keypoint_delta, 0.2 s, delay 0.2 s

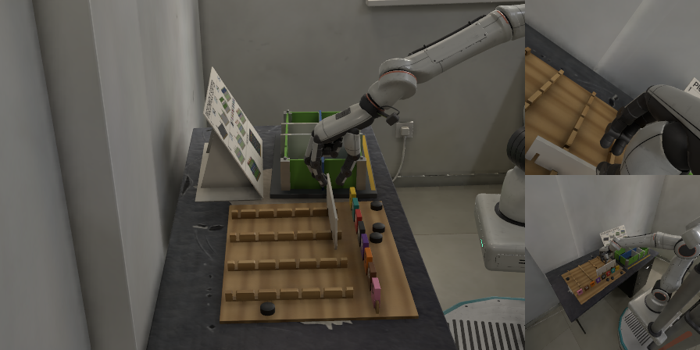R 147 784 1604, -7 100 2, -100 -7 7, 19, tips 22 46 176, 33 87 178, 9 87 178, -14 57 94, -30 56 85. Base. Camera 941, -1 43 90, 100 3 0

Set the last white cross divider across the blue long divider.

R501515482505499498496499492t500500500i500500500m500500500r500500500l500500500 B500500500
